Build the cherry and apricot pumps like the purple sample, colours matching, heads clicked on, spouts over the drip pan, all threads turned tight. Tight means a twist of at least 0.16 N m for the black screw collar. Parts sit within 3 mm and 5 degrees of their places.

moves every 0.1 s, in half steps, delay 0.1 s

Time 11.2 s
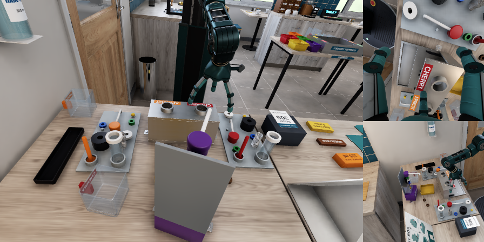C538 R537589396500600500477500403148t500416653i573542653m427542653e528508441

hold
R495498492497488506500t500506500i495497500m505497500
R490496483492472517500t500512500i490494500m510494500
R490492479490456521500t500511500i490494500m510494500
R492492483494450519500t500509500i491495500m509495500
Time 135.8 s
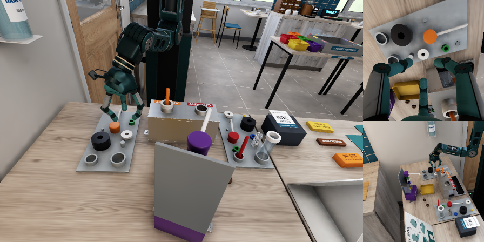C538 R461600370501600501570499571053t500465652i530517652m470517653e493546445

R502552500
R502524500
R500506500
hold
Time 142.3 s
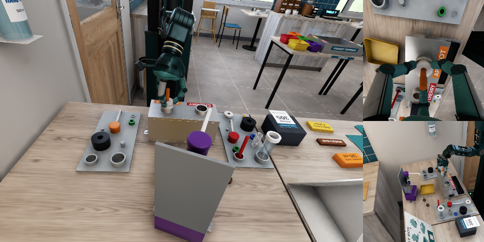C538 R496585381500600500536500593033t500475651i522513651m479512651e494546461

Rt500515494i480489490m520489490
Rt500507497i491495496m509495496
R500498498t500500499i499500500m501500500
Rt500499500i501500500m499500500
Rt500499500i501501500m499501500
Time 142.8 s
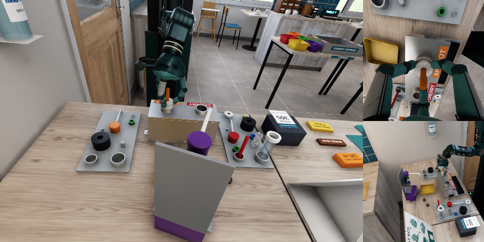C538 R496585381500600500536500593037t500473652i524514652m478513652e494546460

R500498500t500498500i501501500
Rm499501500
R498488500
R498474500
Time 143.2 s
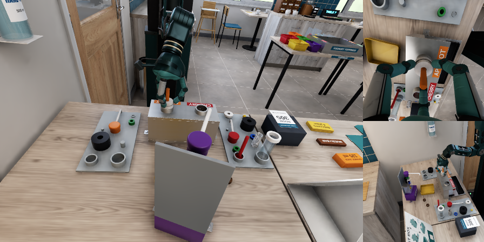C538 R496584381500600500536500593040t500471652i525514652m476514652e494546460

R498474500i501500500m498501500
Rt500499500i501501500m497501500
Ri502501500
Rt500498500m498501500
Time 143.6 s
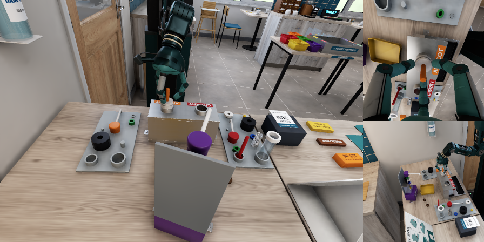C538 R496580381500600500536500593043t500470652i526515652m474515652e494546459

Rt500499500i500500501m501500500
Rt500505500i494497500m506497500
Rt500510501i490494500m510494500
Rt500510501
Rt500504500i496497500m504498500
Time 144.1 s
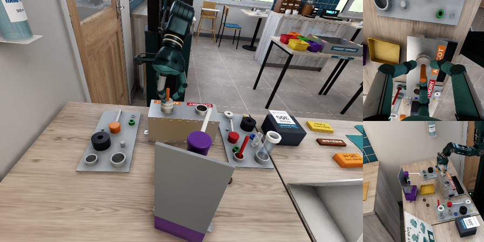C538 R496581381500600500536500593030t500476652i520512653m480512653e494546459

Rt500501499i498499499m502499499
Rt500508497i490494496m510494496
R500502500t500503500i499499500m501499500
R500504498t500507498i491495496m509495496
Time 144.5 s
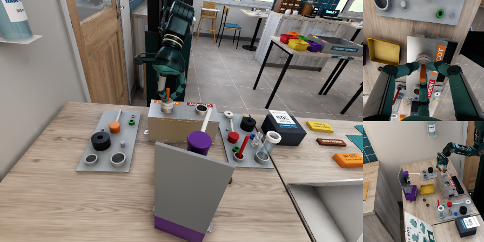C538 R496581381500600500536500593014t500484651i513507650m488507650e494546459

Rt500498502i504502502m496502502
hold
R500500500m495503503
hold
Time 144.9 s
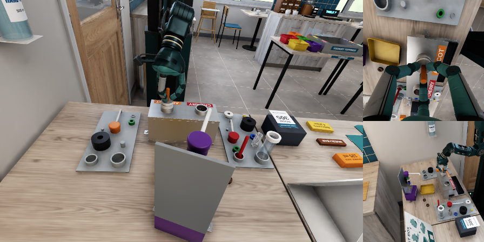C538 R496581381500600500536500593018t500482652i515509652m485509652e494546459

hold
R500504502
R500510502
R500514504
R500518504t500499500
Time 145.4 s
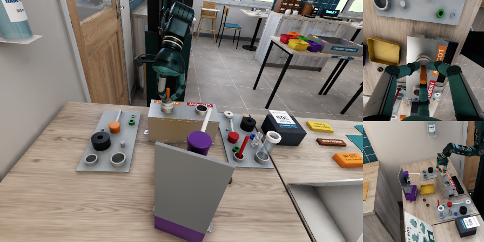C538 R496582381500600500536500593020t500482653i516509652m484509653e494546460

R501522506
R501526506
R501526506
R501528506
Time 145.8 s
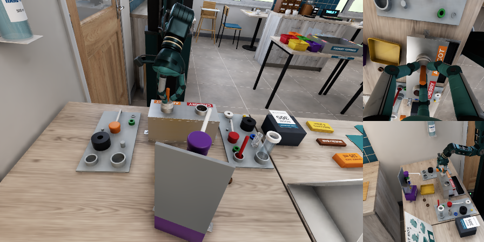C538 R496582381500600498536502593020t500482652i516509651m485509652e494546461

Rt500501500i499500500m501499500
Rt500505498i494497498m506496498
Rt500509496i489494495m511493495
Rt500513494i485491492m516491491
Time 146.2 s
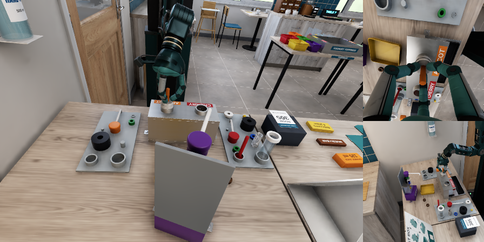C538 R496582381500600498536502593014t500484650i512507650m486508650e494546461

R497524506t500509496i489494493m513493493
R497522508t500506498i491495495m509495495
R500500498500500500500i492495496
R498502500502500500500
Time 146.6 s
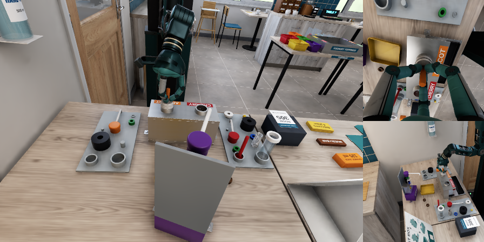C538 R496583382500600498536502593007t500487649i510506649m490506649e494546461

R498506500504500500500t500505498i492496496m508496496
R498502504t500500501i499499500m501499500
R498494502t500496502i503502502m497502502
R498492500
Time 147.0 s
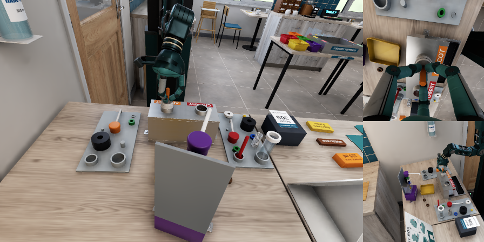C538 R496582382500600499536501593009t500487650i511506650m489506650e494546460

R500494496502500500500t500499501
Rt500497502i504502502m496502502
hold
hold
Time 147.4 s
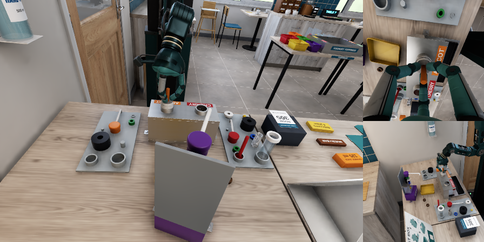C538 R496582381500600500536500593017t500483652i514508652m486508651e494546459

Rt500499500
hold
Rt500498500i502501500m498501500
Rt500492500i506504500m493504500
R500502500t500487500i511506500m489507500
Rt500484500i514508500m485508500
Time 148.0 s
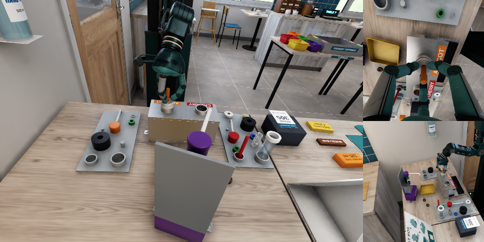C538 R496582381500600500536500593025t500479653i518510652m483510652e494546459

Rt500483500i516509500m484509500
Rt500488500i512507500m488507500
R500496500t500493500
R500476500
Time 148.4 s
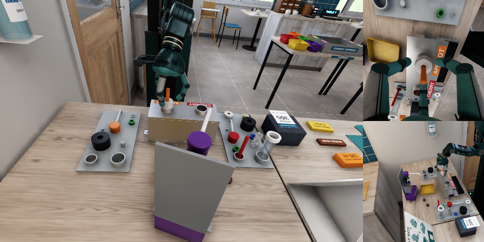C538 R496582381500600500536500593063t500459653i534520652m466520652e494546459

R500450500
R500424500
R496410496500502500500
R466440486500516500500
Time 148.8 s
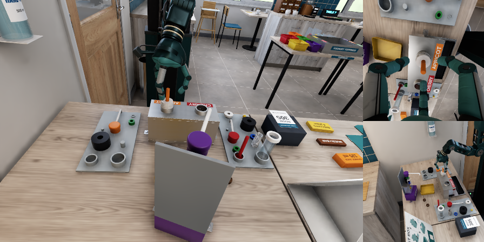C538 R496572381500600500536500593070t500457653i537521652m463522652e495546455

R432486471502530500500
R414528465502538500500
R411550463500538500500
R416562465500534502500
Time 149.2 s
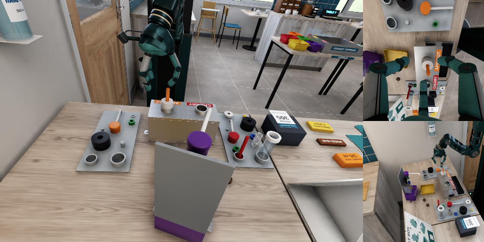C538 R485567377501600500552499586070t500457653i537522652m463522652e495546446

R418566467500532502500
R420570467498530502500
R420572469498528502500
R422572468498526502500
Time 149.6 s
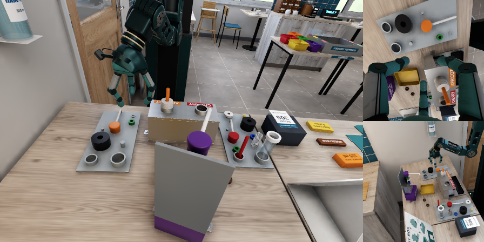C538 R467580370501600501570499571070t500457653i537522652m463522652e493546442

R422574468498524502500
R424574468498522502500
R428570470498520502500
R441558474498516502500
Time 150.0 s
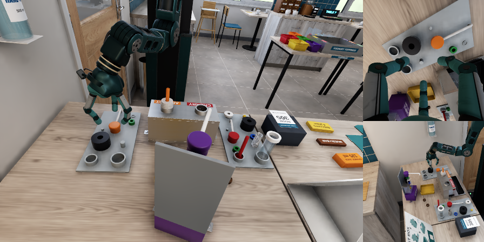C538 R451595363501600500582499558070t500457653i537522652m463522652e489545435

R458544481500512502500
R477526490
hold
hold
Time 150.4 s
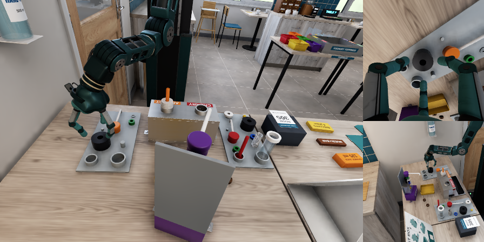C538 R442604359500600501587499550070t500457653i537522652m463522652e484542428

R502500502498500500500
hold
R500502500
R500514498
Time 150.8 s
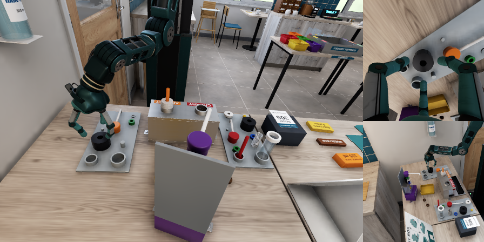C538 R442604360500600500587500550070t500457653i537522652m463522652e484543428

R500530498
R502536498
R502534498
R500530500
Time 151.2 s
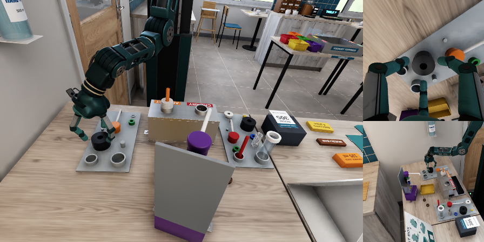C538 R442609359500600500587500550070t500457653i537522652m463522652e484542427

R500524500
R500514500
hold
hold
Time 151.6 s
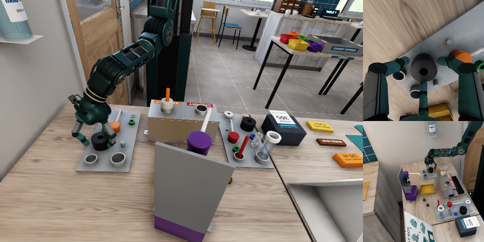C538 R442614359500600500587500550070t500457653i537522652m463522652e484542426

Rt500503500i498499500m502499500
Rt500505500i496498500m504498500
Rt500506500
Rt500506500i496497500m504498500
Rt500506500i496497500m504498500
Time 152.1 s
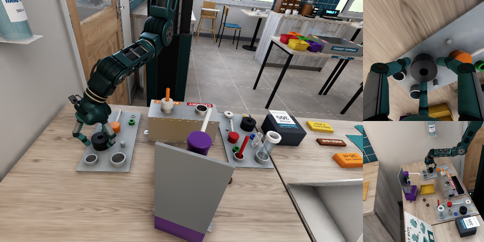C538 R442614359500600500587500550061t500462653i534520652m466520652e484542427

Rt500506500i496497500m504498500
Rt500503500i496497500m504498500
Rt500502499i498499499m501499499
Rt500507498i493496498m507496498
Rt500511496i487493496m512493496
R500498500t500513496i485491495m514492496
